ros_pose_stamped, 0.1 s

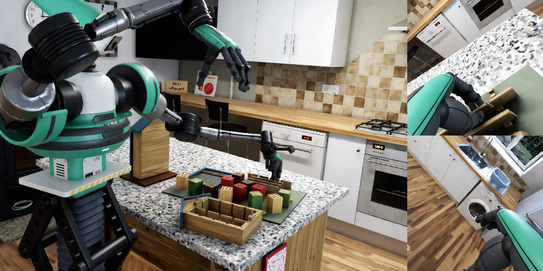R 431 7 526, 0 0 -100, 100 0 0, 96, tips 15 -12 123, 21 106 124, 4 106 125, -13 107 122, -28 104 102. L 383 739 57, 1 0 -100, -5 -100 0, 3, tips 15 -37 124, 24 -54 125, 6 -55 125, -10 -40 65, -21 -39 59. Base. Camera 797 -815 608, -43 87 -23, 89 45 5
right_pose: {position: {x: 0.4307, y: 0.0073, z: 0.5255}, orientation: {x: -0.707, y: -0.707, z: 0.001, w: 0.001}}
right_gripper: {position: 0.0960}
right_thumb: {thumb_x: 0.0149, thumb_y: -0.0120, thumb_z: 0.1231}
right_index: {index_x: 0.0211, index_y: 0.1056, index_z: 0.1242}
right_middle: {middle_x: 0.0039, middle_y: 0.1063, middle_z: 0.1253}
right_ring: {ring_x: -0.0126, ring_y: 0.1067, ring_z: 0.1216}
right_little: {little_x: -0.0282, little_y: 0.1044, little_z: 0.1022}
left_pose: {position: {x: 0.3827, y: 0.7390, z: 0.0573}, orientation: {x: -1.000, y: 0.025, z: -0.003, w: 0.001}}
left_gripper: {position: 0.0028}
left_thumb: {thumb_x: 0.0152, thumb_y: -0.0366, thumb_z: 0.1243}
left_index: {index_x: 0.0237, index_y: -0.0543, index_z: 0.1254}
left_middle: {middle_x: 0.0063, middle_y: -0.0545, middle_z: 0.1253}
left_ring: {ring_x: -0.0097, ring_y: -0.0403, ring_z: 0.0654}
left_little: {little_x: -0.0215, little_y: -0.0389, little_z: 0.0592}
base: {forward: 0.0000, left: 0.0000, turn_left: 0.000}

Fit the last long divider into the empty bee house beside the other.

right_pose: {position: {x: 0.4307, y: 0.0073, z: 0.5256}, orientation: {x: -0.707, y: -0.707, z: 0.002, w: 0.001}}
left_pose: {position: {x: 0.3828, y: 0.7390, z: 0.0572}, orientation: {x: -1.000, y: 0.025, z: -0.003, w: 0.001}}
left_gripper: {position: 0.0000}
left_thumb: {thumb_x: 0.0172, thumb_y: -0.0546, thumb_z: 0.1173}
left_index: {index_x: 0.0217, index_y: -0.0463, index_z: 0.1224}
left_middle: {middle_x: 0.0054, middle_y: -0.0475, middle_z: 0.1213}
left_ring: {ring_x: -0.0097, ring_y: -0.0403, ring_z: 0.0625}
left_little: {little_x: -0.0204, little_y: -0.0389, little_z: 0.0563}
base: {forward: 0.0001, left: 0.0001, turn_left: 0.000}
